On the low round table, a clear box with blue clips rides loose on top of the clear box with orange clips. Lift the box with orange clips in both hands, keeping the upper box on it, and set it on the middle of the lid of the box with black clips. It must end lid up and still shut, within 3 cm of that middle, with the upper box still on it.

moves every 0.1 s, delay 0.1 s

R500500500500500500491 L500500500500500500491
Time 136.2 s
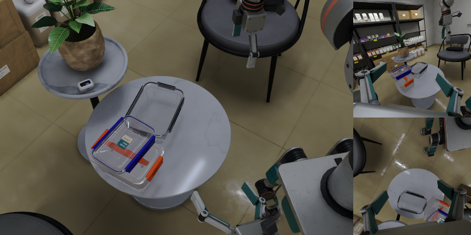C554 R557699467500600500519500402144e607580510 L528697341459515590586538533144e630719260

R492500498499501500500 L497502501499501500500
R479501496498504500476 L491506503498502500478
R462501492497507501500 L483513506497503501500
R447502489495510501486 L476519508496504501489
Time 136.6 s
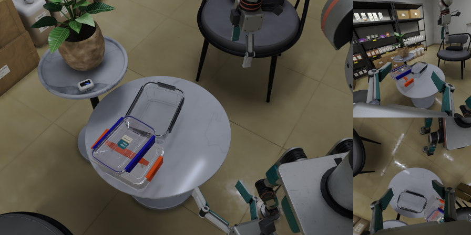C554 R554699466500600499517499402120e605581510 L527698342460516590587539532122e629719260

R436502487494511501500 L473523509495504501500
R431502486493512501484 L472525509495504501489
R428503486493513502500 L471527509495504501500
R428503486493513502484 L472528509495504501490
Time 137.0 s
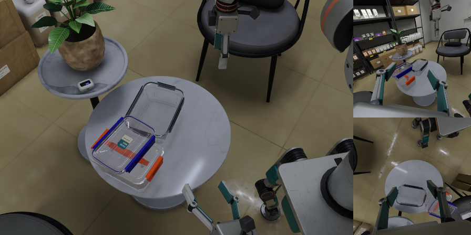C554 R535699463500600493506494400091e592585509 L519705345464520591588541526100e621717261

R427502485493514502500 L472528509495504501500
R427502485493513502484 L472529509495504501490
R427502485493513502500 L472529509495504501500
R427502485493513503491e459523484 L473530509495503501490
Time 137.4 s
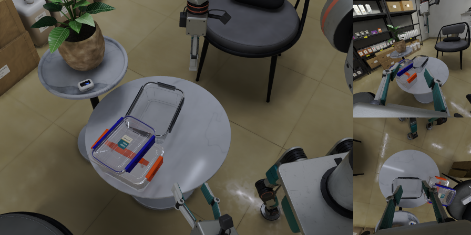C554 R513700458497599487492487401062e578590505 L510713347468524592588543520079e612715264

R427502485493513503500e460529486 L474529509495503501500
R427502486493513503500e462537490 L474530509495503501491
R427502486493513502500e461538486 L473530509495504501500
R427502487493514502500e462539484 L473530508494504501500
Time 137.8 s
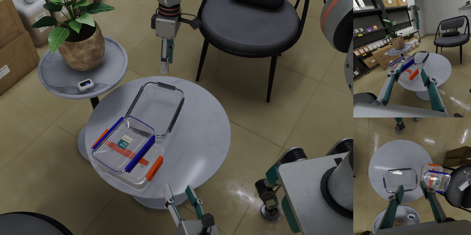C554 R491701454494598481479480404054e564598500 L502722350471528592588545514060e603712269

R427502486493514502500e463540478 L474530508494504501500
R427502486494514503500e463539474 L474530508494504502500
R427502486494513503500e463541469 L474531508
R427502486494513503500e463541461 L475530509497502501500
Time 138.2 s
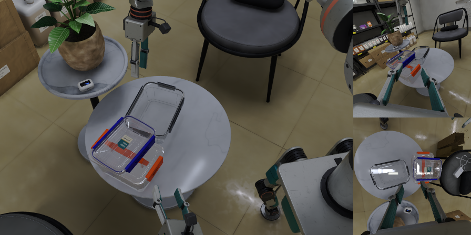C554 R468701450489596476466473410054e552610493 L494732353475532591588547507060e593707274

R433503487494512502500e465543458 L477529508
R441503488494511502500e470540458 L480526507
R458502491496508502500e479531467 L485518505
R475501495
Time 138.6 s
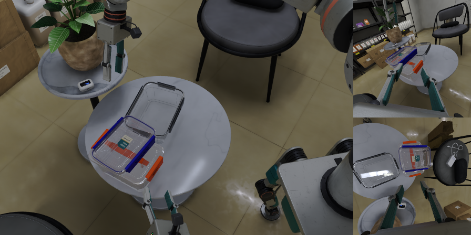C554 R448702446485595471455467417054e541623481 L487740355477534591588547505060e584702283

hold
L499502500
R499501499500501501500
hold
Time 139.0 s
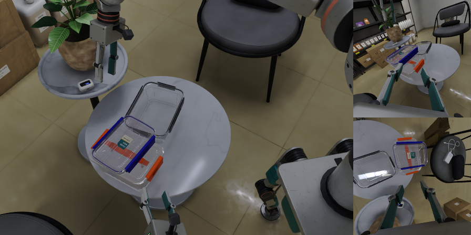C554 R444702445483594470453466418054e537628476 L485742356476534591588548505060e582699286

hold
R500499500
hold
R500504501 L500504500e500503499
R500511501500500499500e497508501 L501510500500500499500e499509495
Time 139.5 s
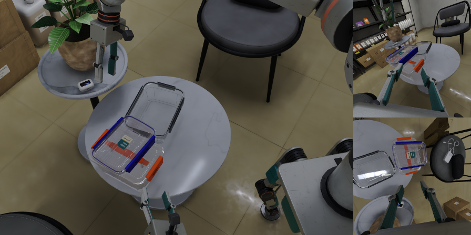C554 R444702445483594470453466419054e538627476 L485742356476534591588547505060e582699286

R500521501e495514504 L501520500e499519490
R500531500500500498500e493519508 L502529500500500498500e499530485
R500538500500500498500e492523512 L502537500e499538482
R500541500e491525514 L502540500501500499500e499542481
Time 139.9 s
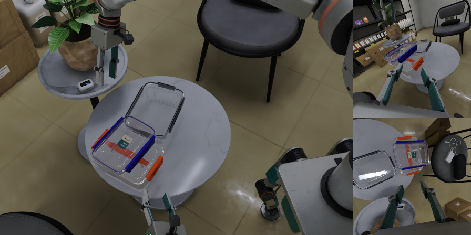C554 R444708445484594470453466419054e537631477 L486748356477535591588546505060e582704284

R500541500500500499500e491525515 L502540501501500499500e498543481
R501538500500500499500e492524516 L502537500e499544481
R501534500e492523516 L502533501e499543481
R501530500e493522515 L502530500e499542481
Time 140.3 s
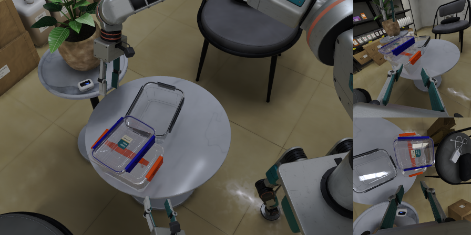C554 R444721445485594471452467419054e534638482 L486760356477535591589545505060e581717278

R501529500500500499500e493522514 L502529501e498540482
R500528500e493521514 L501528500e498539482
R501528500e494522513 L500527500e497539483
R500527500e494522513 L500526500e497538483
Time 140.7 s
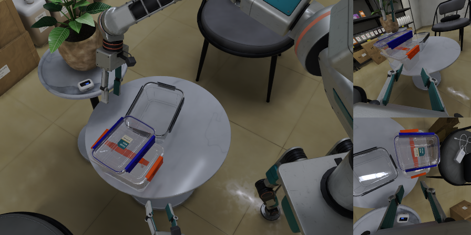C554 R444731445486595471452468419054e531647487 L487771356477535591589545505060e581732271

R500525499e495522513 L500526500e496537484
R500524500e496521512 L499525500e496536484
R500523500500500501500e497521512 L499524500e495535484
R500521500e497520511 L498522499500500501500e494534484
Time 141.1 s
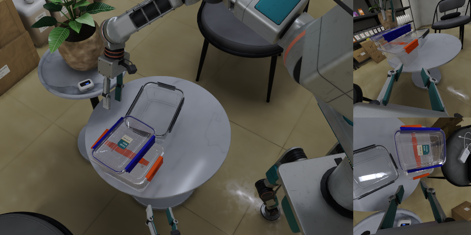C554 R444738445486595471452468419055e530652490 L487778356477535591589545505060e580741267

R499519499500499502500e498520511 L497519500e494532484
R499513499e499518510 L496515499500500502500e493530484
R498507499499500502500e500512507 L495508499500500502500e493523485
R498500500e501504504 L495502499500500502500e494512488
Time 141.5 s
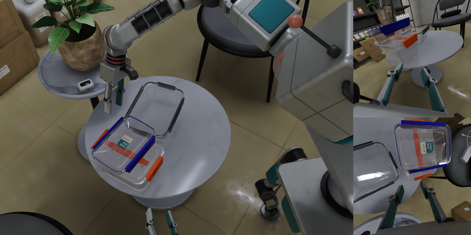C554 R444744445484594471452467418054e529658494 L486784356477535591589546505060e578751262

R499497500499500501500
R500497500 L499497500
hold
R500504500
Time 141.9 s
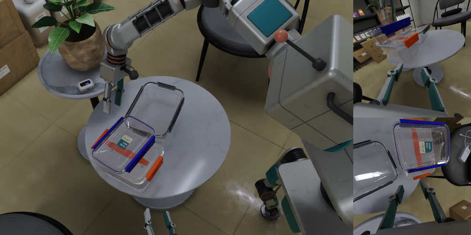C554 R444743445483594470453465419054e530659495 L485784356476534591588547505060e576754259

hold
hold
R490503496
R478506491
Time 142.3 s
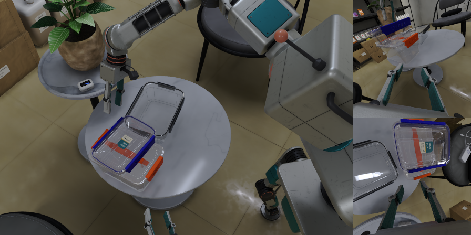C554 R444744445483594470453466419054e530659495 L485784356476534591588547505060e576754259

R465513484e471520471
R456521481e466535466
R455531479e466549465
R457540480e468555463
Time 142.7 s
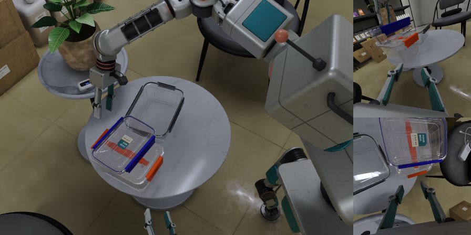C554 R433748441484594470453466419054e523663488 L485784356476534591588547505060e576754259

R463548483e474558464 L500501500
R470553486e478553464
R479552490e485544470
R487546493
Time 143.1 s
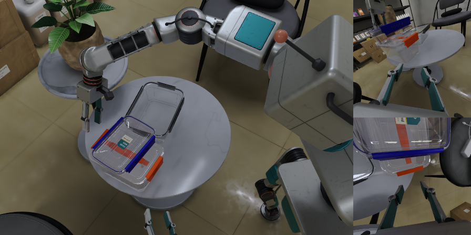C554 R422761435484594470453466419054e513680476 L485784356476534591588547505060e576754259

R493531496
R497517499
hold
hold
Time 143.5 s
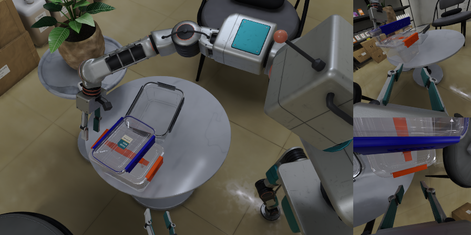C554 R419771434483594470453466419054e511689470 L485784356476534591588547505060e576754259

hold
hold
R500501500
R500501500
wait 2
R503506491 L500500497
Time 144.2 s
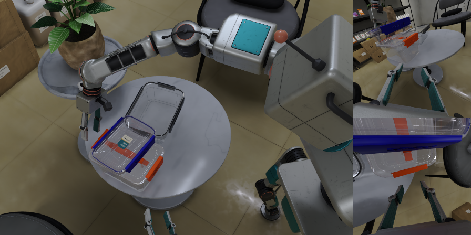C554 R419771434483594470453466419054e511689470 L485785356476534591588547505060e576754259

R506512483 L500500494
R509520477501500500500 L500500490
R510525476 L501501489
R512521475500497500500 L501501491
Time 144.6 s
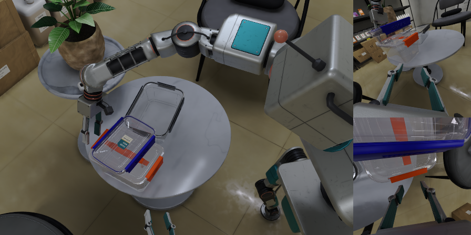C554 R421774430483594470453466419054e510689469 L485784354476534591588547505060e576754259

R514513473500494500500 L502501495
R519505466500488501500 L501501502
R524501459500484501500 L501501508
R532501452500480500500 L501501513
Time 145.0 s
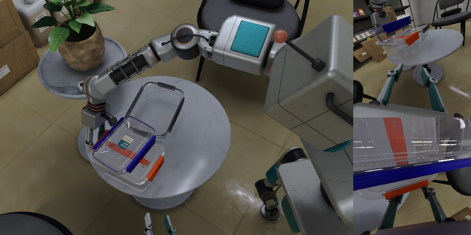C554 R425779422484594470457466416054e510690468 L485785352476534591588547505060e577754257

R537501449500478500500 L500501515
R543500449500476499500 L500501515
R546499453500476499500 L499500515
R543498464499478499500e501499503 L499500515500500501500
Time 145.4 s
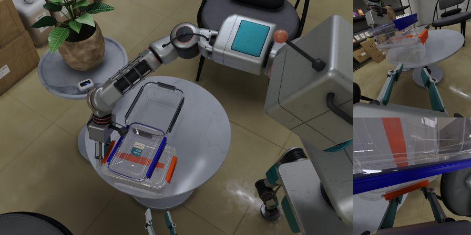C554 R435780407491594468477466409054e510688467 L485785356476534591588547505060e576754260

R537496478499482499504 L500500515
R520492496498492497500 L500500513
R505488509498500495500 L500501511
R496488513498504495500
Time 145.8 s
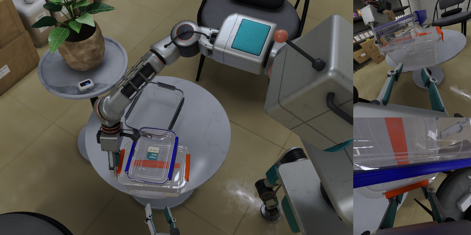C554 R447778399499594466495466406054e510687469 L485785361476534591588548505060e575755263

hold
R498497504
hold
hold
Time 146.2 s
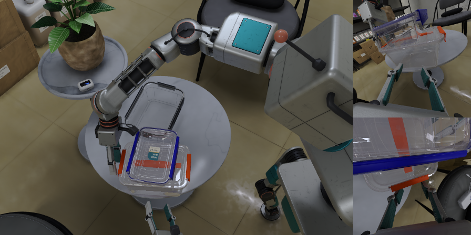C554 R446776401501593464491465407059e511687470 L485785363476534591588548505060e575755263

hold
hold
hold
R493491505499504498503
R486480510498509495507
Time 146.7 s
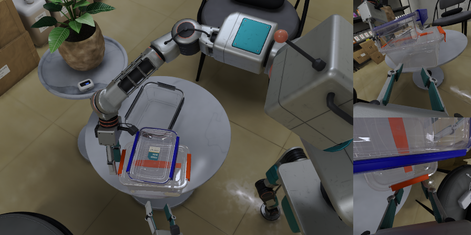C554 R446775401501593464490465407059e511687470 L485785363476534591588548505060e575755263

R481468518497515492500e500498501
R481462524496518490511e501498504
R485461530496521489500
R491464533495522488505
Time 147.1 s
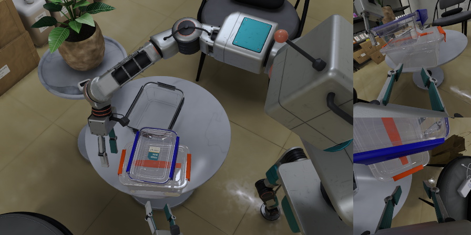C554 R440766407503592461474463411070e511686470 L485785363476534591588548505060e575755263

R499468535495522488500e511492524
R507472536495522487505
R515479536495522487500
R521483536495522487504
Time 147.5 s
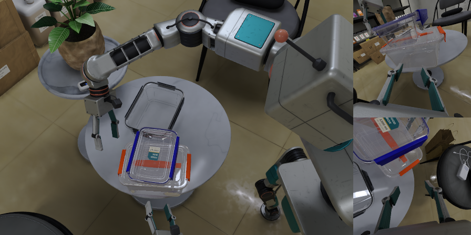C554 R440757418505589455449464422080e513683476 L485785363476534591588548505060e575755263

R527488535495522487500
R531492534495523487505
R536497532495523487500
R539500530495522487500
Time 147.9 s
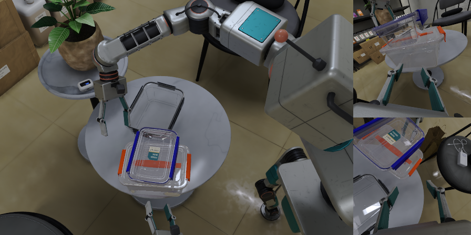C554 R448753428505586449427468439089e521681489 L485785363476534591588548505060e575755263

R542505527495522487500
R543508524495522487500e541505541
R544512520495522487500
R544515516495522487500
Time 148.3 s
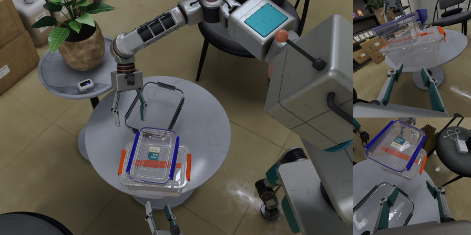C554 R461754437503583444411476460089e533680503 L485785363476534591588548505060e575755263

R544519510495522487500
R542522505495522488500
R540524498495522488500
R537526493495522488500
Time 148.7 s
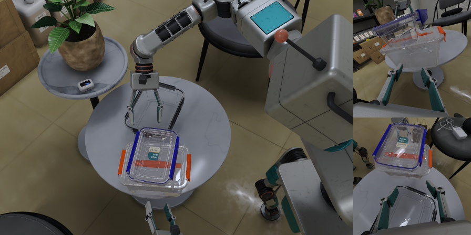C554 R474760440499580440402487484089e546682513 L485785363476534591588548505060e575755263

R531525489495519489500
R524522487496516490500
R515515490497511494500
R508508494
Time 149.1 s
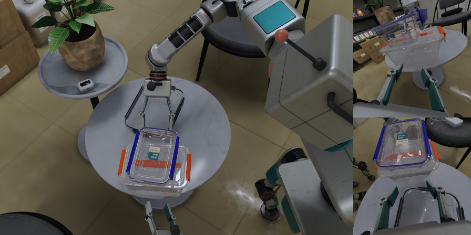C554 R483767436496577436400498504089e553685517 L485785363476534591588548505060e575755263

hold
R501501499
hold
hold
R500508492 L495500505500501500500
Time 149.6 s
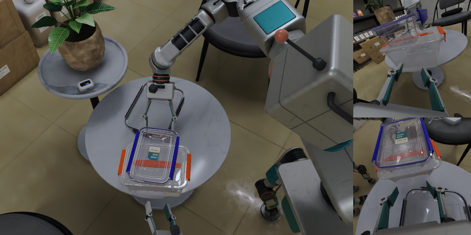C554 R485769435494577436400500508089e554685518 L485785363476534591588548505060e575755263

R500516483 L489500510500503500500
R500524477500500499500 L486501516500505500500
R499528475e478508487 L486502519500505499500
R499527477e479510487 L490501520500505499500
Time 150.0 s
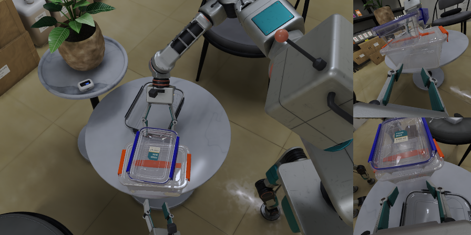C554 R485772432495577436400500508089e551685516 L483785365478534592588548503060e571754266

R499525480 L492501519
R499521483 L495501517499503500500
R499517486 L497501516
R500514488 L499501513
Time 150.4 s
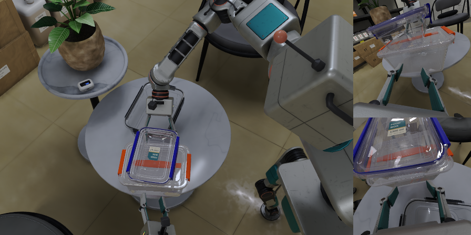C554 R484780425495577436400501508089e545688512 L480786371483534592588547499060e566752272

R499510489 L500501512500500500500
R499506489 L500501511
R499503488 L501501512
R499502488 L501501513
